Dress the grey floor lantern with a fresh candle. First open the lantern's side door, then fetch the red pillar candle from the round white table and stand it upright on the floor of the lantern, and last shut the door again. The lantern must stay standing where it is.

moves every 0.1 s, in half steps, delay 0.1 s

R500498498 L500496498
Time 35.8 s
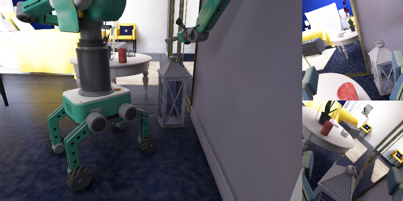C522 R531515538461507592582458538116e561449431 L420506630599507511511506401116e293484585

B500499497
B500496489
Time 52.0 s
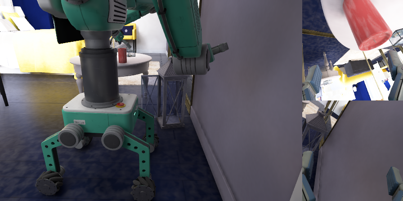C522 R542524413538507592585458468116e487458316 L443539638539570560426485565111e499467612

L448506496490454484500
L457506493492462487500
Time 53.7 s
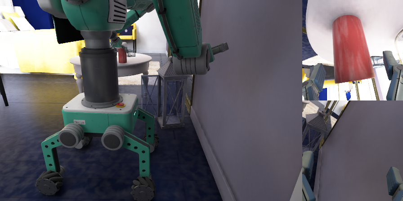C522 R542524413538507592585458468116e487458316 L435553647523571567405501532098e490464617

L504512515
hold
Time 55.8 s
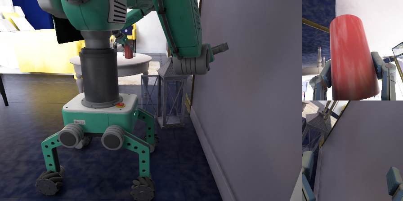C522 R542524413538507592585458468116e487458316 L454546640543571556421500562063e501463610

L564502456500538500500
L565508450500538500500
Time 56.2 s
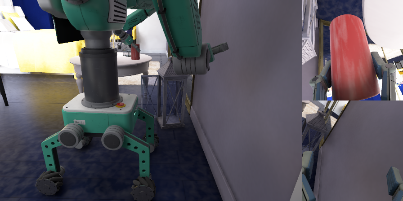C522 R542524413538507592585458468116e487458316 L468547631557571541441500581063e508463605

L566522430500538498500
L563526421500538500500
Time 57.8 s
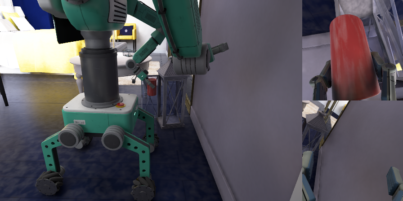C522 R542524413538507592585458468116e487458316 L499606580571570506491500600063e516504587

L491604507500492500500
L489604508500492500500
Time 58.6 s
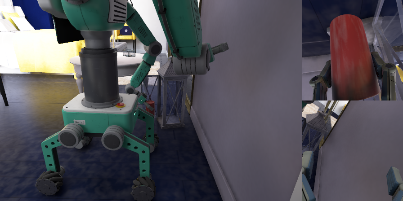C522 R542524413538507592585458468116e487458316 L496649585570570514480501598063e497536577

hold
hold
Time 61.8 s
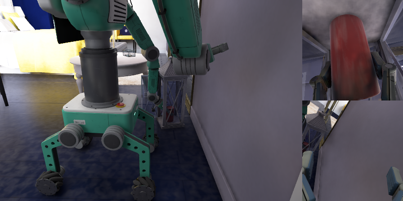C522 R542524413538507592585458468116e487458316 L535663595569571516478500598063e494542569

hold
hold
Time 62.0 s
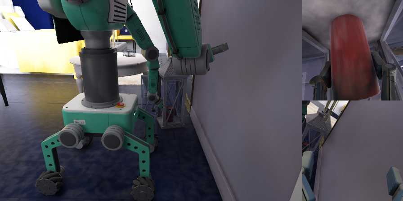C522 R542524413538507592585458468116e487458316 L535663595569571515478500598063e494542569

hold
hold
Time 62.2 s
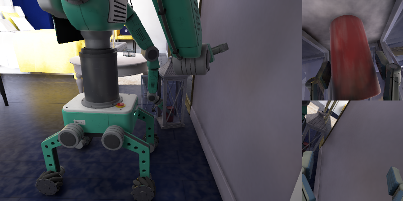C522 R542524413538507592585458468116e487458316 L535664595569571516478500598077e494542569

L490492496
L473482492
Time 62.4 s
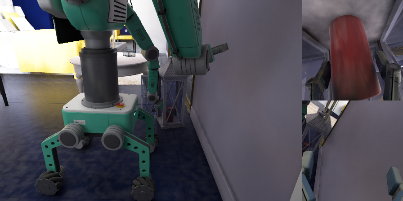C522 R542524413538507592585458468116e487458316 L535664595569571516478500598077e494542569

L455472489500502498494
L446468485
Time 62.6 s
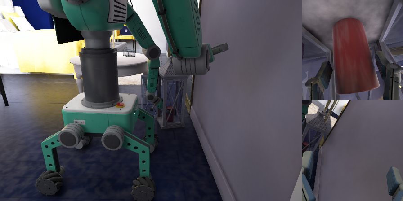C522 R542524413538507592585458468116e487458316 L531661594569571516478500598077e496541570

L436470484500502500481
L428472484e505484521
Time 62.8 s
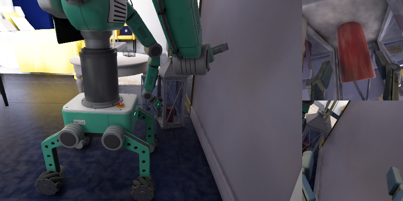C522 R542524413538507592585458468116e487458316 L525658592569571515479500598070e498538572

L420476483500500500493
L412480482
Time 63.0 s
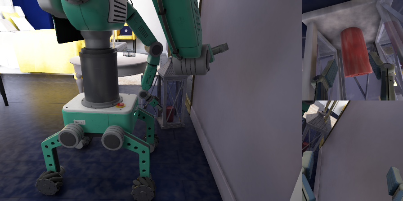C522 R542524413538507592585458468116e487458316 L517656591569571515479499598055e500536574

L406482483500502500500
L400482482500504500500
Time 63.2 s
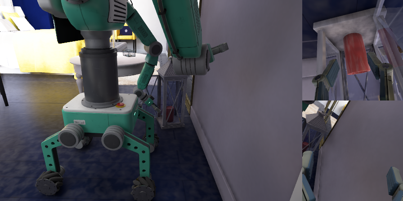C522 R542524413538507592585458468116e487458316 L507654589569571515479499598053e499535575

L400484482498504500500
L397486484
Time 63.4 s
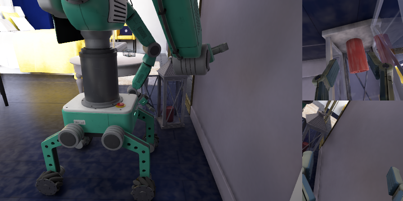C522 R542524413538507592585458468116e487458316 L497652587569571514480499598053e497537576

L403486484500502500497
L409486483
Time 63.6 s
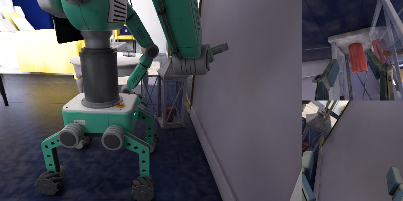C522 R542524413538507592585458468116e487458316 L486651585569571514481500598053e493539576

L425488486500502500500
L447490491
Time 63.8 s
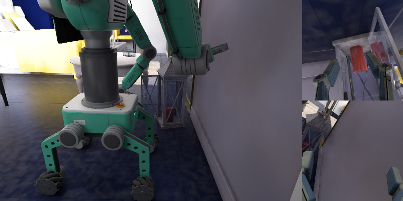C522 R542524413538507592585458468116e487458316 L476649584568572513481499598050e489541576

L470494495500502500500
L488496498
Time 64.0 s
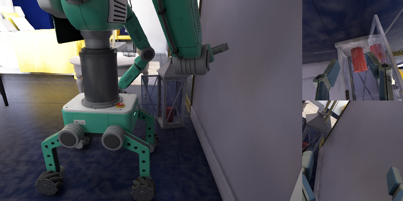C522 R542524413538507592585458468116e487458316 L472649583569572513482499598050e487543576

L496498499
hold
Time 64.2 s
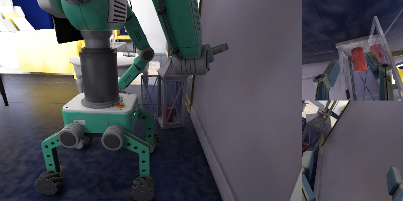C522 R542524413538507592585458468116e487458316 L471648583569572513482499598050e486543576

hold
hold
L494498525
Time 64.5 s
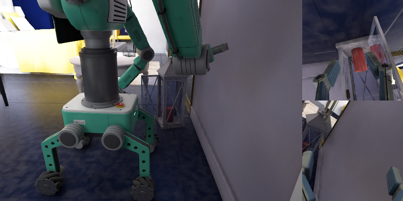C522 R542524413538507592585458468116e487458316 L471648583569572513482499598050e486543576

L487498555500502502500
L479498582
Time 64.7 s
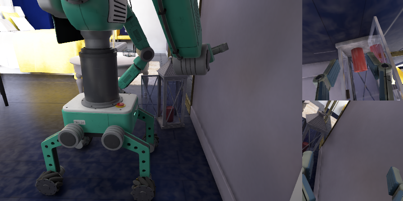C522 R542524413538507592585458468116e487458316 L471649584569572513482499598050e485543576

L478498598498502502500
L473498607497502504500
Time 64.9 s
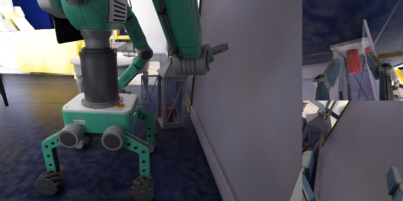C522 R542524413538507592585458468116e487458316 L469649593568572512483499599050e483543579

L479498606499502504500
L501498595499502504500
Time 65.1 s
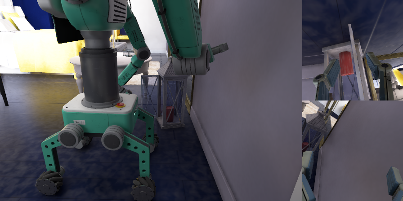C522 R542524413538507592585458468116e487458316 L466649604567573510484500599050e479542583

L530496578500502502500
L561496538e523478518
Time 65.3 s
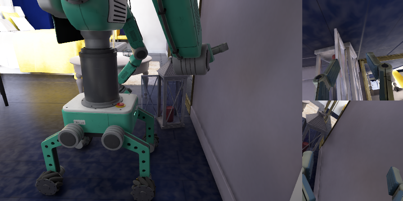C522 R542524413538507592585458468116e487458316 L465649615567574510485501599050e475542586

L575498498
L562498457500496500500
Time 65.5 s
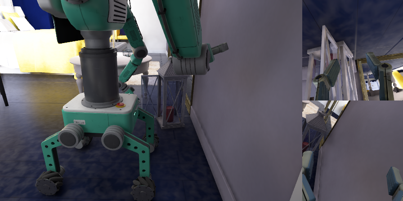C522 R542524413538507592585458468116e487458316 L471649620566574509486501599050e476540589

L533496430500494500500
L521496418500492500500
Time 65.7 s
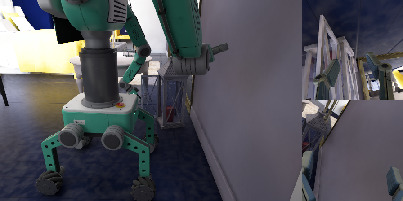C522 R542524413538507592585458468116e487458316 L478649616566574510485501599050e482538588

L525498417500492500500
L535498423500490500500
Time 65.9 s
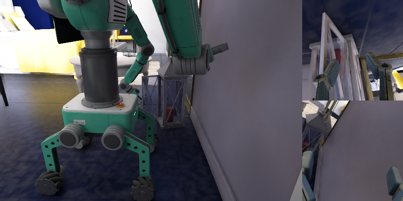C522 R542524413538507592585458468116e487458316 L481649607566574512482501598050e487537585

L545498424500490500500
L555496434500490500500
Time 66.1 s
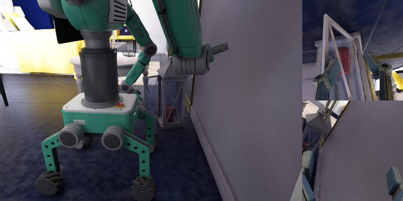C522 R542524413538507592585458468116e487458316 L484649599565574514478501598050e492536582

L561498445500490500500
L563498460500492500500
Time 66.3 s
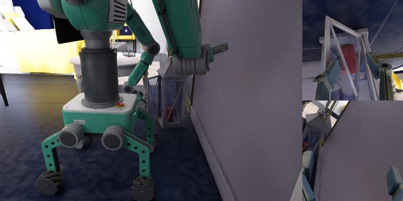C522 R542524413538507592585458468116e487458316 L490649592565575517475500597050e496535580

L560498469500492500500
L554496480500494500500
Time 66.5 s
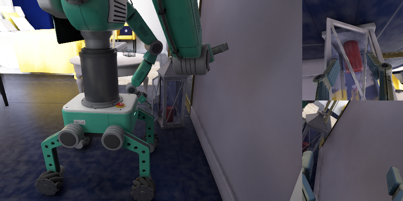C522 R542524413538507592585458468116e487458316 L497649587564575519471500596050e500533577

L547498487500494500500
L535498494
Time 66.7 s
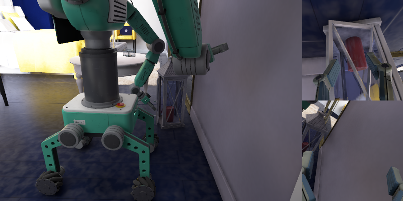C522 R542524413538507592585458468116e487458316 L503649585563575521469500595050e503531576

L529498495500498498500
L523496496500498500500
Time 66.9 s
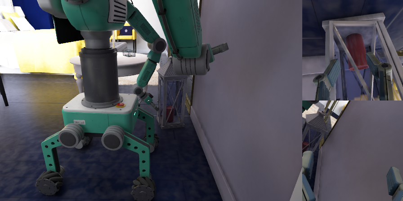C522 R542524413538507592585458468116e487458316 L507649584563575522467500594050e505530575

L519496495
hold
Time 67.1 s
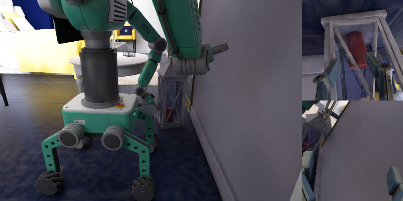C522 R542524413538507592585458468116e487458316 L509649584562575523466500594049e506530575

hold
L498498502
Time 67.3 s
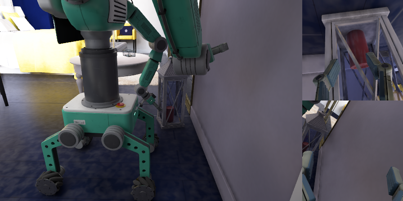C522 R542524413538507592585458468116e487458316 L511649583562575523466500594050e507529575

hold
hold
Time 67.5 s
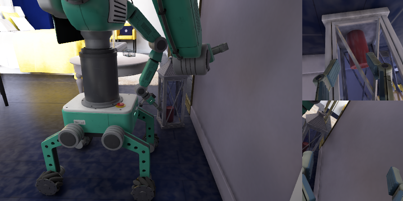C522 R542524413538507592585458468116e487458316 L511649583563575523466500594050e507529575

L500498500
L490490498498500500512
L472474498497500504500
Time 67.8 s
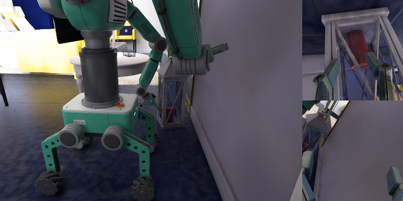C522 R542524413538507592585458468116e487458316 L511649584563575523466500594050e506529575

L450454498497500508533
L434438497496502512500e510460536
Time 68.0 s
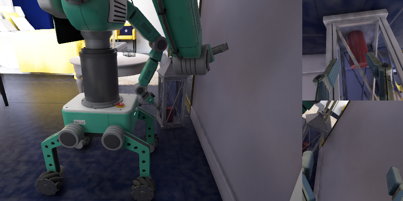C522 R542524413538507592585458468116e487458316 L508646583562576522466500594050e507528576

L424432496496504514540
L426434496496502512527
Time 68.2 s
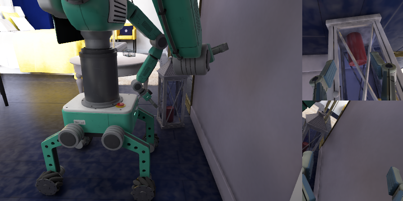C522 R542524413538507592585458468116e487458316 L501640583558579520467500594075e508523580

L438444496496502510516
L454460497497502508500
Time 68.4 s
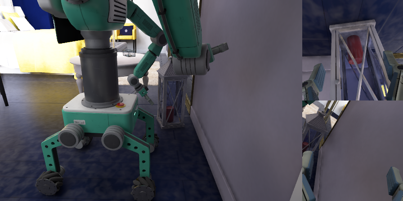C522 R542524413538507592585458468116e487458316 L493633582555582519468500595102e509519583

L472476500
hold
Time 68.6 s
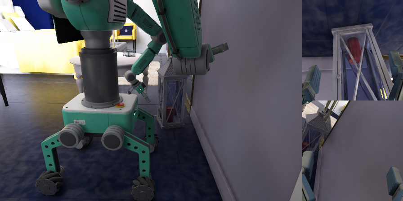C522 R542524413538507592585458468116e487458316 L488629582552584517468500595110e510517585

L498496500
hold
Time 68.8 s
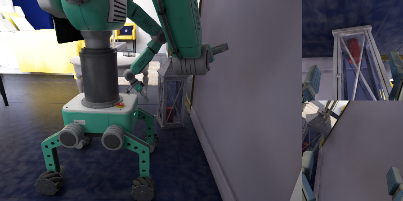C522 R542524413538507592585458468116e487458316 L486628582552584517468500595110e509517586

hold
hold
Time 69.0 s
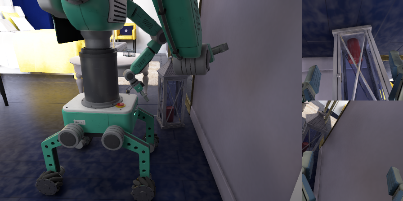C522 R542524413538507592585458468116e487458316 L486628582552584517468500595110e509517586

hold
hold
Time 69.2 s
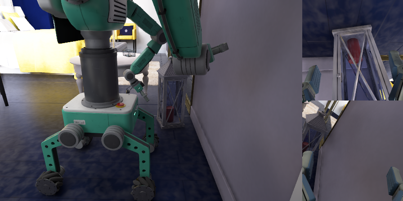C522 R542524413538507592585458468116e487458316 L486628582552584517468500595110e509517586

hold
hold
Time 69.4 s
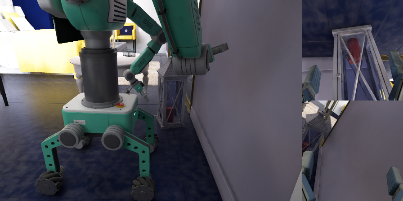C522 R542524413538507592585458468116e487458316 L486628582552584517468500595110e509517586

hold
hold
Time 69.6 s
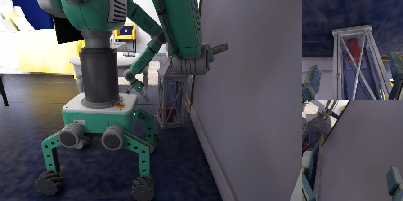C522 R542524413538507592585458468116e487458316 L486628582552584517468500595110e509517586

done
